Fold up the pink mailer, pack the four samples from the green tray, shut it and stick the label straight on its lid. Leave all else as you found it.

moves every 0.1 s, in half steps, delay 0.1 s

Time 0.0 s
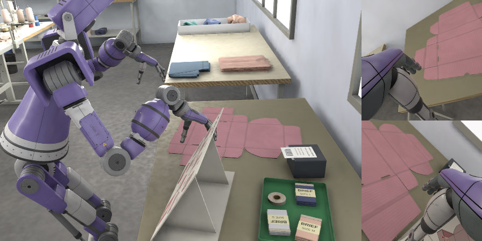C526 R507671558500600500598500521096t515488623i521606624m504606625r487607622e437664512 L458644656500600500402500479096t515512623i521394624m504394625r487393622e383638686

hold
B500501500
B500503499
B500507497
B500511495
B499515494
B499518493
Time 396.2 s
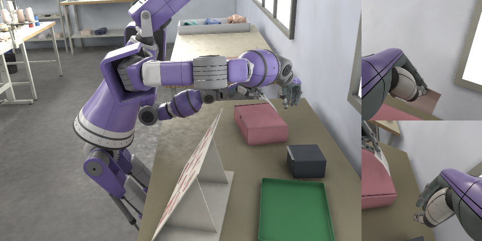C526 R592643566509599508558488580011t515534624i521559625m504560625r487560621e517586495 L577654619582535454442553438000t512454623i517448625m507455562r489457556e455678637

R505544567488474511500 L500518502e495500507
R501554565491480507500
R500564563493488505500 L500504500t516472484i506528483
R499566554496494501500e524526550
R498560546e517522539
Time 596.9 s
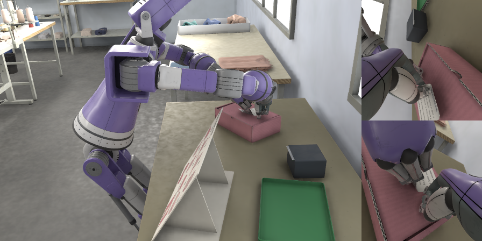C526 R577683615493600499528503596000t519562603i521543563m506540564r490538559e534610536 L565674626554581524455503589000t515458623i517447624m507456568r490459560e496629702

Rt497488513 L502502498t499495498i498506498m500500497
Rt498491512 Lm500499498r500499498
Rt499494511 Lt502491497i501508497m500499498
Rt499494510 Lt502488496i502510496
Rt499494510 Lt502486495i502512495r500500499
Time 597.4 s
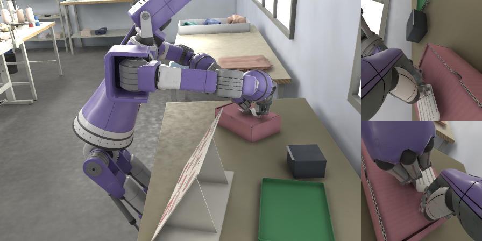C526 R577683614493600499528503596000t520564604i521543563m506540564r490538559e534610535 L565674626554581524455503589000t515458623i517447624m507455564r490457557e496629702

Rt498492511 Lt502484494i502514494
Rt498490511 Lt503483492i503516492
Rt497489511 Li503515493
Rt497487511 Lt503482492i503516493
Rt497486511
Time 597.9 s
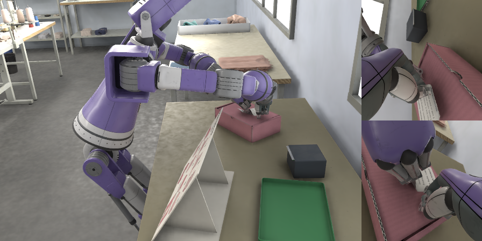C526 R577683614493600500528502596000t520564605i521544564m506540564r490538559e534610535 L565674626554581524455503589000t515457623i517448624m507455563r490457556e496629702

Rt496485511 Lt502487495i501512495
Lt501493498i499506498m500500499
Lt501494498
Rt496485510 Lt501492497
Lt502488496i501510496
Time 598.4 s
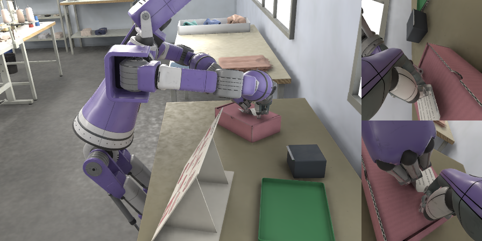C526 R577683615493600500528502596000t519563605i521543563m506540564r490538559e534610535 L565674626554581524455503589000t515458623i517447625m507455562r490457556e496629702

L504500501t503486495i502512495m500500501
L504498501t503484494i502514494
Rt497486512 L504496501t503483492i502516492
Rt497487513 Lt503482492i502517492
Rt498490512 L502494498t503481492
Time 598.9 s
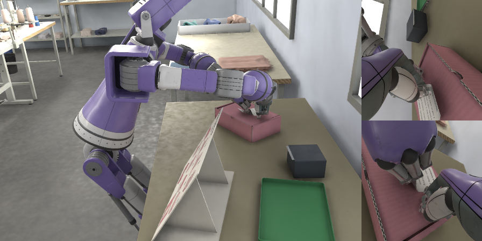C526 R577683615493600499528503596000t519563603i521543563m506540564r490538559e534610535 L565674626553581524455503589000t515457623i518447625m507455563r490457556e496629702

Rt498492511 Li501518492
Rt498492511 L502494498
Rt498492511 L502492498
Rt498491511 Lt504480491i503516492
Rt498490511 L502492498
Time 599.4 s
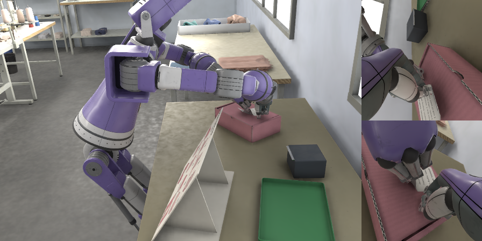C526 R577683614493600500528502596000t520564605i521543563m506540564r490538559e534609535 L565674626553581525455503589000t515458624i517448625m507455563r490457556e497629702

Rt497488511
hold
Rt497487511 Lt501480491i499518491
Rt496487511
Rt496486510 L500494498
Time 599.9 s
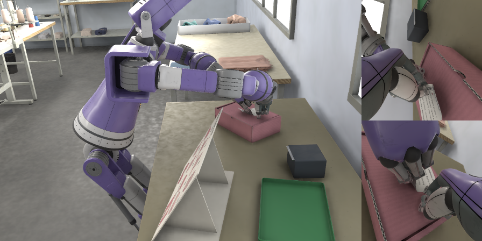C526 R577683615493600500528502596000t520563605i521543564m506540564r490538559e534610535 L566673626554581525455503589000t517457624i521448625m507455563r490457556e497629702

hold
L500490498
Rt497487510 L500488498
L500488498
hold
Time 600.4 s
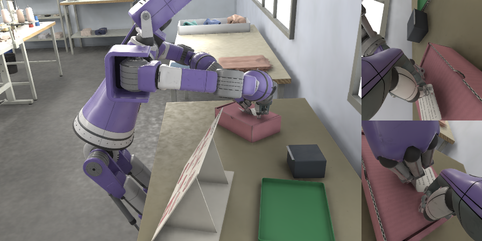C526 R577683615493600500528502596000t520562604i521543563m506540564r490538559e534610535 L566673626553581525455503589000t516457624i518448625m507455563r490457556e497628702

Rt497488511
Rt497488512
Rt498490512
Rt498492511
Rt499494510
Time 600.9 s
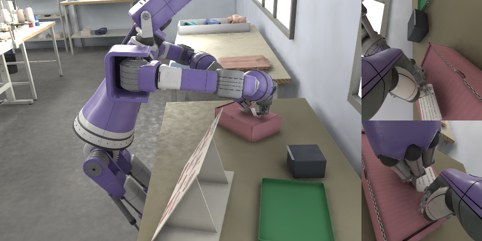C526 R577683614493600499528503596000t520563604i521543563m506540564r490538559e534609535 L566673626554581525455503589000t517458624i518448625m507455563r490457556e497628702

Rt498493510 L498490498
Rt498492511 Lt503476489i503520490
Rt498491511 Lt502476488i503522488
Rt497490511 Lt502475488
Rt497489511
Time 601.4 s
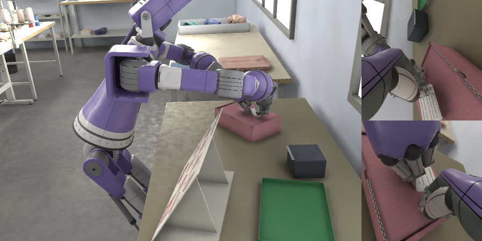C526 R577683614493600500528502596000t520564605i521543564m506540564r490538559e534609535 L566673626553581525455503589000t516458624i517448624m507455563r490457556e497628702

Rt497488511 L498490500498502500500
Rt496487510 L496490499496504497500
L496490501495506495500
Rt496486510 L496490501495506495500
Rt496487509 L494490501494506497500
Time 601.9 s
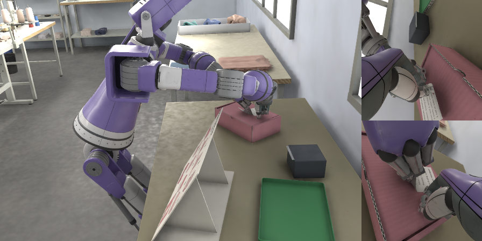C526 R577683615493600500528502596000t520563605i521543564m506540564r490538559e534610535 L566673626556580521458506591000t517458624i517448624m507455563r490457556e495628704

L494490501494506497500
Rt497488510 L494490503494508497500
L493498505496506497500
Rt497489512 L497508506496506497500t502480491i503517492m500500499
Rt497490512 L497506506496506499500t502481492
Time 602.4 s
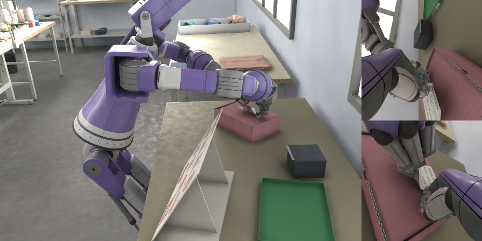C526 R576683614493600499528503596000t520562603i521542563m506540564r490538559e534610535 L565670626560579513464512592000t516457624i517448624m507455563r490457556e491626706

Rt498493511 L497504506496504499500t502485494i502513494
Rt498494510 L499504504498502500500t501490496i501509496
Lt501488495i502511495
Rt498492511 Lt501490496i502510496
Rt498491511
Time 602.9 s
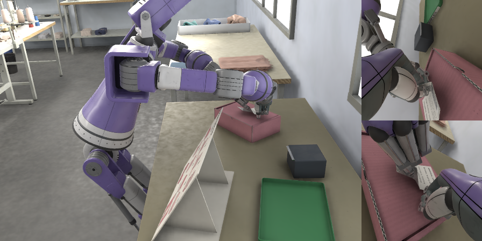C526 R577683614493600500528502596000t520564605i521543563m506540564r490538559e534610535 L564671627561578510466514593000t516457624i517447624m507455562r490457556e489625708

Rt497490511 Lt501492497i501509497
Rt497489511 L502500498500494502500t501494498i501508498
Rt497488511 L501498496500488502500i501507498
Rt496487510 L499498494500482500500t501495499i501506498m500500501
L499500492500480500500i501505498r500500501
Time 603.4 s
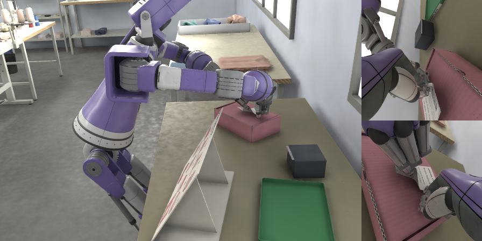C526 R577682614493600500528502596000t520563605i521543564m506540564r490538559e534610535 L564671626560579514461514591000t516458624i516447625m507455562r490457556e490626707

L499502490500480500500t501493498i501506498
Rt496487509 L501502490500482500500t501492497i501507497
Rt497488509 L501504492500484500500t502491496i502509496
L501502494500490500500t502490496i502510496r500500499
L501500496500496500500t503489496i502511496
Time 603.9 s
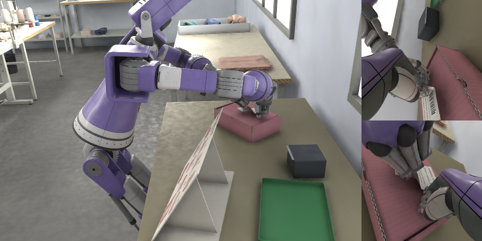C526 R576683615493600500528502596000t520562604i521543563m506540564r490538559e534610535 L563671625557579524447514583000t515458624i517447625m507455563r490457557e493633703

Rt497489511 L500500498t503488496
Rt497489512
Rt498492511
Rt498494511 Lt503485494i502514494
Rt499495510 L502500500t504482492i503517492
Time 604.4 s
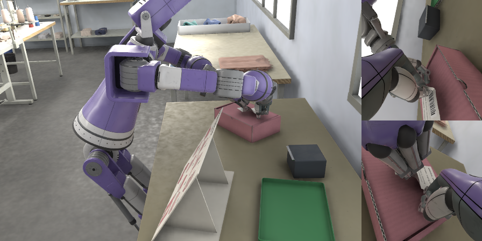C526 R577683614493600499528503596000t520563604i521543563m506540564r490538559e534610535 L563671625557578524446514583000t515458624i517447625m507455563r490457556e493634702

Rt498494510 L504498503500504500500
Rt498492510 L507494505500506500500t505481492
Rt497490511 L509494507500506502500t505482493
Rt497489511 L511494510500508502500t504488496i502511496m500500499
Rt497488511 L511494512500506500500t504492498i501506498
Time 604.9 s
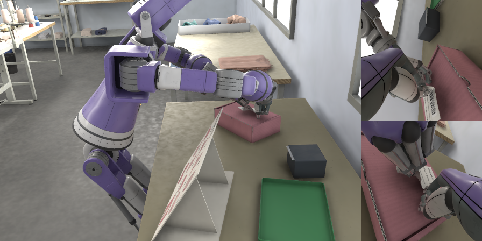C526 R577682614493600500528502596000t520564605i521544564m506540564r490538559e534610535 L564670625558579522449514585000t515458624i517448625m507455563r490457556e493632703

Rt496487510 L511494510500504500500
L511496508t503491497i501508497
Rt496486510 L511496508t503488496i502510496
Rt496487509 L511496508500500500500t503486495i502512495
L511496506t503484494i502514494
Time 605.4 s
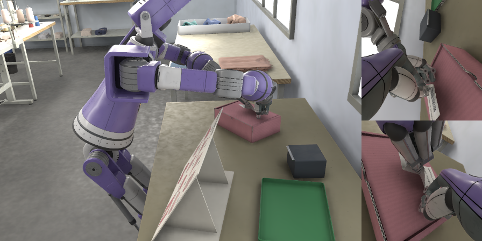C526 R576683615493600500528502596000t519563605i521543563m506540564r490538559e534610535 L566667627558579520451514586000t516458624i517447625m507455562r490457556e492629705

L511496506t503482493i503516493
L509496505t503481492i503518492
Rt497487512 L505498505t503485494i502514494
Rt497487513 L502500502t500487494i498515493
Rt497489512 L502498502t501486494
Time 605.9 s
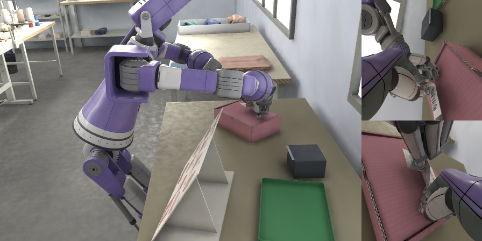C526 R577683615493600499528503596000t520563603i521543563m506540564r490538559e534610535 L567666628558579520451514586000t517457624i518447625m507455562r490457556e493628705

Rt498491512 L500496500t503490496i502510496
Rt498492511 Lt503488495i502511495
Rt498492511 L498498500t503487495i502511495
Rt498491511 L500500502t502491497i501506498
Rt497490511
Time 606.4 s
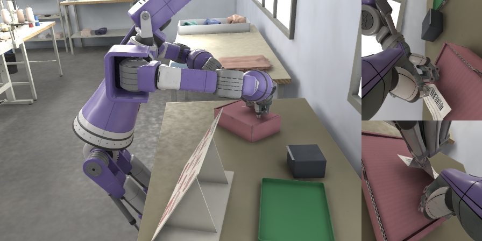C526 R577683614493600500528502596000t520564605i521543564m506540564r490538559e534610535 L567665628558579520451514586000t516458624i517448624m507455562r490457556e492627705

Rt497489511
Rt497488511
Rt497487510
Rt496487510
Rt496486509
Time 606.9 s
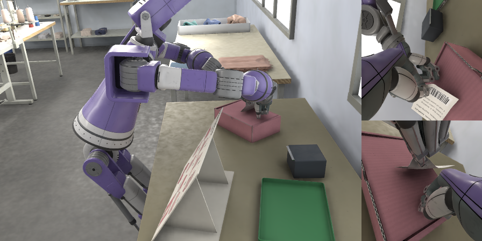C526 R577683614493600500528502596000t520563605i521543564m506540564r490538559e534610535 L567665628558579520451514586000t516458624i517447625m507455562r490457556e492627705

Rt496487509 L506502501
hold
hold
hold
Rt497488512 L500500498500498500500
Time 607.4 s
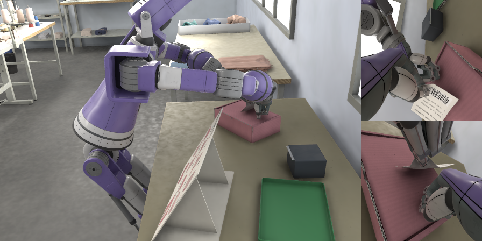C526 R577683615493600499528503596000t520562603i521543563m506540564r490538559e534610535 L567665628558579520451514586000t516458624i517447625m507455562r490457556e492627705

Rt497489512 L498498498500494500500t502493498m500500501
Rt498492511 L494496497500492500500t502494498i501506498r500500501
Rt499494511 L488494496500494500500i501505498m500500502
Rt499494510 L482496496t502494498r500500502
Rt498493510 L480502495t501495498i500504498m500501502
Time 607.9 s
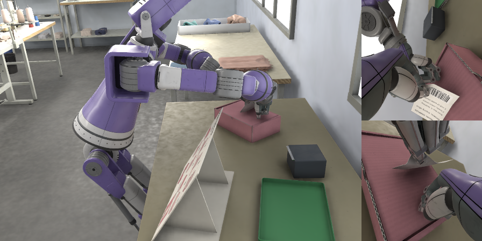C526 R577683614493600499528503596000t520564604i521543563m506540564r490538559e534610535 L565664627558578523448514584000t516459624i517447625m507455564r490457556e493628705

Rt498491511 L482506496r500501501
Rt497490511 L486508496t501495499r500501501e498498502
Rt497488511 L492508497m500500501
Rt496487511 L498508500r500500501
Rt496486511 L500506500
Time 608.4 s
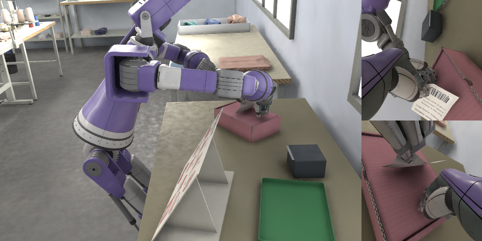C526 R577682614493600500528502596000t520564605i521544564m506540564r490538559e534610535 L560665626558578523448514584000t516458624i516447625m507456565r490458558e492628705

Lm500500501
Rt496486510
hold
Rt496486510
R495526493t496487510
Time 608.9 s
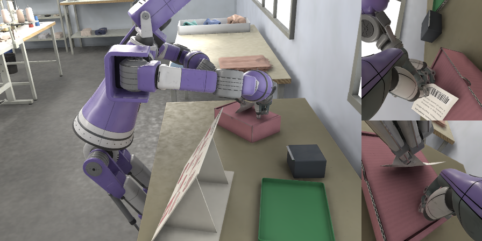C526 R577683615493600500528502596000t520563604i521543563m506540564r490538559e534610535 L560665626558578523448514584000t516458625i516447625m507456567r490458559e492629705

R495520493
R497510494t497488510
R497500494t497488510
R497492494t498490510
R499488496t499494508
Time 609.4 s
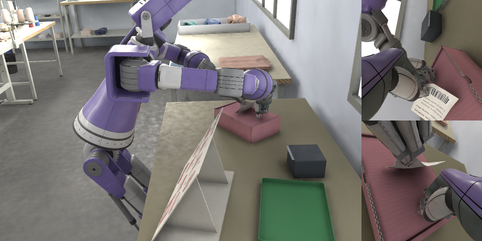C526 R576681614492600498528504596000t518558609i521542563m506540564r490538559e534608535 L560665626558579523448514584000t516458625i516447625m507456567r490458559e492629705

R504484499t501500505e501482504
R508480501t503507500
R516478504t500508498 L500506498
R519480507t496505498 L503508496
R523480507t495503498 L503510494
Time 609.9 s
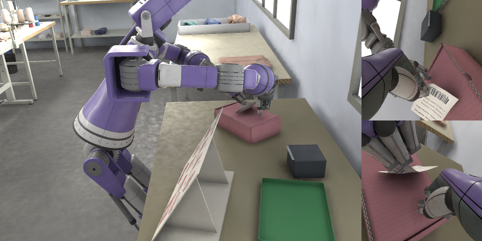C526 R578676614492600497528505596000t518558615i521543564m506540564r490538559e535605536 L560666626558579523448514584000t516458625i516447625m507456567r490458559e492629705

R523482507t496503498 L503512494
R517486506 L503512494
R512490504 L503512494
R508494501 L503512494
L505512495
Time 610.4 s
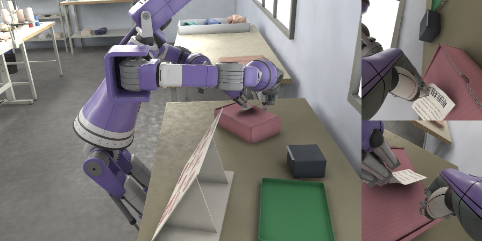C526 R583672616492600497528505596000t515558614i521543564m505540564r490538559e535605540 L561668625557579523448514584000t516458625i516447625m507456567r490458559e493631703

L505512495
L503512494
L503514494
L503512496
L503510496
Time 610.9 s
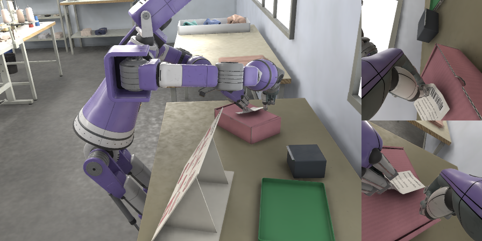C526 R583672616492600497528505596000t515558614i521543564m505540564r490538559e535605540 L562672623558579523448514584000t516458625i516447625m507456567r490458559e493633702

L502506498
L500504498
hold
hold
hold
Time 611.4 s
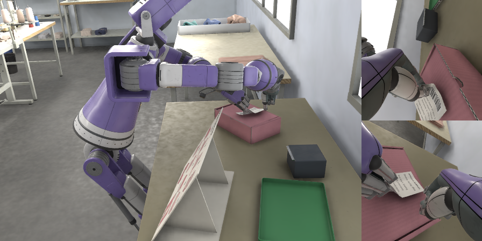C526 R583672616492600497528505596000t515558614i521543564m505540564r490538559e535605540 L563673623558579523448514584000t516458625i516447625m507456567r490458559e494634701

hold
hold
R498500500 L498498500
hold
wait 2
L500502500
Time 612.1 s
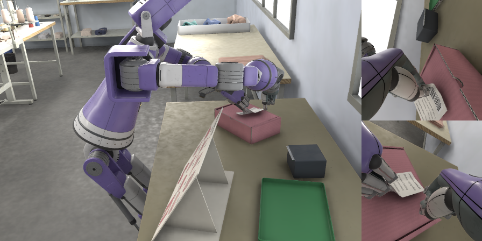C526 R583672616492600497528505596000t515558614i521543564m505540564r490538559e535605540 L562672622558579523448514584000t516458625i516447625m507456567r490458559e494634701

L500504500
L500506500
L500506498t500496499
R497500504500498502500 L500506498
R495500509497494504500 L502506498
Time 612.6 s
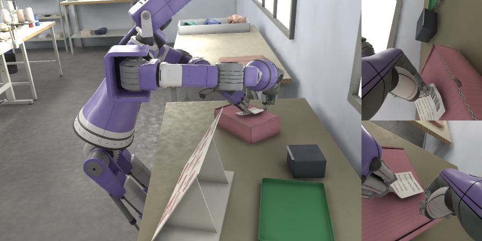C526 R583672616492600497528505596000t515558614i521543564m505540564r490538559e535605540 L562673622557579523448514584000t516458625i516447625m507456567r490458559e493634701

R491500519495488505500 L502506498500502500500
R488502527495484507500 L500506498
R486502526495484509500 L500506500
R484502526497486508500 L500506500
R485504522497492504500 L500506498
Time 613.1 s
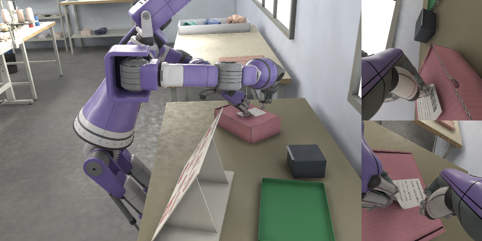C526 R580672620487599492517510598000t515558614i521543564m505540564r490538559e535607549 L563675622558579522448514585000t516458625i516447625m507456567r490458559e493635701

R483508518498496502500 L502506498500502500500
R482512516
R484512514
R484510514
R484510516
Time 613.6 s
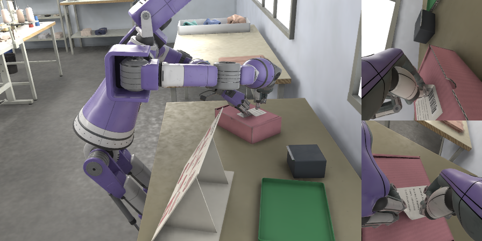C526 R576674625485598490512512599000t515558614i521543564m505540564r490538559e534608553 L563676622558578522449514585000t516458625i516447625m507456567r490458559e493635700

R486508512e500496502
R491506509e500494502
R495502505
L500500500
hold
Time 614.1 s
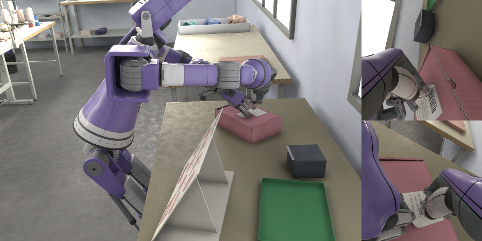C526 R573676628485598490512511599000t515558614i521543564m505540564r490538559e534608553 L563676622558578522449514585000t516458625i516447625m507456567r490458559e493636700

hold
L502500500500496500500
L502500498500494500500
L503500496500494500500
L503500496500494500500
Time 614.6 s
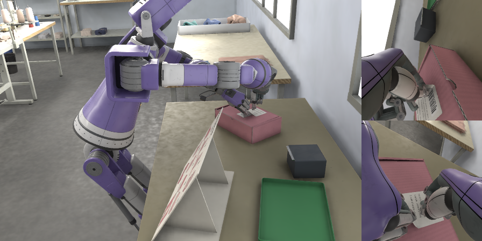C526 R573676628485598490512511599000t515558614i521543564m505540564r490538559e534608553 L563676622557579523447514584000t516458625i516447625m507456567r490458559e494636700

hold
hold
hold
R500504498
R500510498
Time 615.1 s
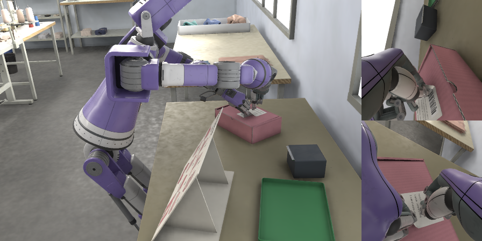C526 R573676628485598490512511599000t515558614i521543564m505540564r490538559e534608553 L563676621557579525445514582000t516458625i516447625m507456567r490458559e494637699

R500514498e498520498
R500516498 Lt502495498i501504499
R500518498
R502516498
R500516500t499503498e496520503
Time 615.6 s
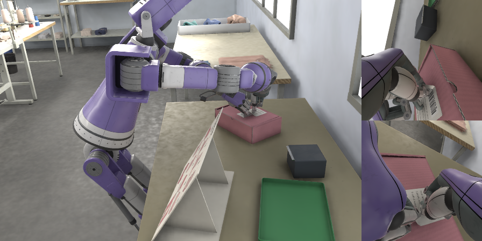C526 R573679628485598491512511599000t515558614i521543564m505540564r490538559e534612553 L563676621557579525445514582000t516458624i517446625m507456567r490458559e495637699

R500520502t501499499e496526503
R500522502t502497501e495524505
R500522502t502496501
Rt501497500 Li500506498
Rt500498500 Li500504499
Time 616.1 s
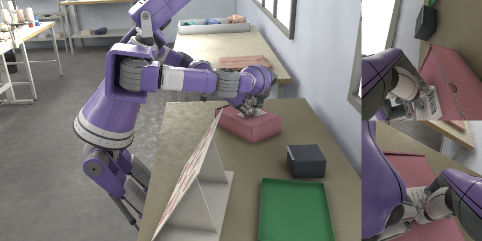C526 R574680627486599492513510599000t518559610i521542563m506540564r490538559e533615553 L563676621557578525445514582000t516458624i517446625m507456567r490458559e494637699

Rt500501498
Rt501505496
R496512501t502508495 Lt501497499
Rt503509496 Lt500499500i500501500
Rt502509498 Lt500501500i500499500
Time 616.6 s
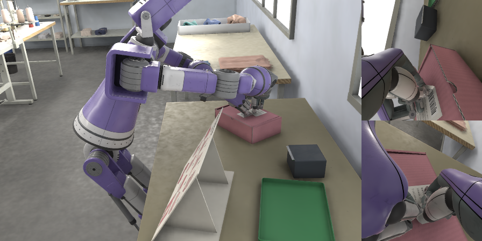C526 R573682627486599491513511599000t520562604i521542563m506540564r490538559e533616553 L563676621557579525445514582000t516459624i516446625m507456567r490458559e494637699

Rt502508500 Lt500501500i500498500
Rt501506501 Lt501502500i500498500
Rt501504502 Lt500503500i499497500
Rt500502503 Lt500507500i499494500m500500501r500500501
Rt500500504 Lt500512500i499487500m500500502r500501504
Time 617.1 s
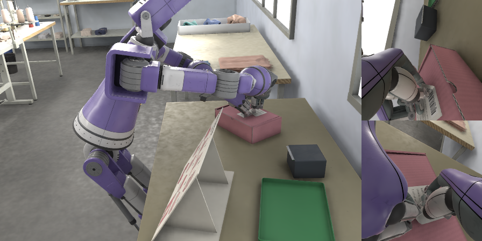C526 R573681628486599492513510599000t520564607i521544564m506540564r490538559e533616553 L563676621557579525445514582000t516461625i516444625m507456567r490458559e494637699

Rt499498504 Lt500513500i499482499r500501505
Rt499497503 Li499483499m500500502r500501505
Rt499495503 L502496498i498485499m499500502r500501503
Rt499495502 Lt500503500m499501505r500501502
Rt499496501 Li498490500
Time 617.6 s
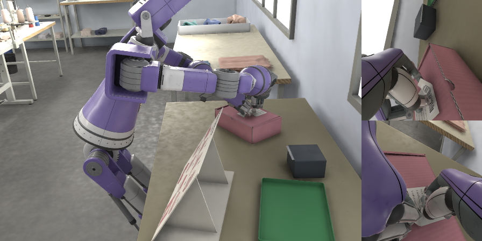C526 R573681628486599492513510599000t519562608i521543564m506540564r490538559e533616553 L563676622556579525445513582015t515473624i516431624m507456569r490459565e494637699

Rt499496501 Li500505501r500500501
Rt499497501 Li501509501
Rt499498502 Li501509501m500500501
Rt500500503
Rt500501504 L500500500t500499500
